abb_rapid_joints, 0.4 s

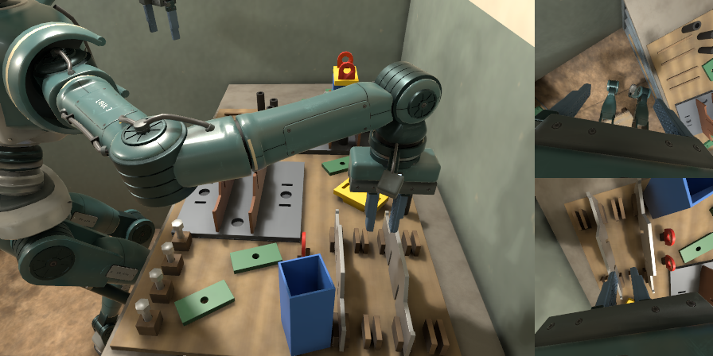R joints 98 97 -89 71 -94 98 -68, 284 -692 145, -2 -1 -100, -65 76 1, 24. L joints 113 33 -89 104 -67 98 -107, 404 102 266, 0 0 -100, 0 -100 0, 110. Torso joints 322. Base. Camera -110 -890 549, 52 61 -60, 73 -68 -5
T_ROB_R: MoveAbsJ [97.9,97.2,-89.4,70.6,-94.5,98.4,-67.5], vmax, fine, tool0;
T_ROB_R: g_MoveTo 23.8;
T_ROB_L: MoveAbsJ [113.5,32.7,-89.4,104.0,-67.5,97.8,-107.0], vmax, fine, tool0;
T_ROB_L: g_MoveTo 110.0;
Set_torso [322.0];
Set_base [0.0,0.0,0.0];

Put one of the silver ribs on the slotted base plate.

T_ROB_R: MoveAbsJ [96.5,92.3,-88.9,57.5,-94.6,96.1,-75.8], vmax, fine, tool0;
T_ROB_L: MoveAbsJ [113.5,32.7,-89.4,103.9,-67.5,97.9,-107.0], vmax, fine, tool0;
